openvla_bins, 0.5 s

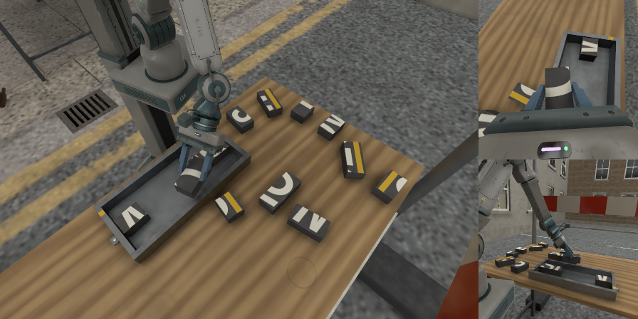R -122 32 677, -28 91 29, -90 -35 25, 53. Base. Camera 698, -2 -56 -83

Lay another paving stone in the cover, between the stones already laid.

89 121 150 129 159 174 95 128 128 128
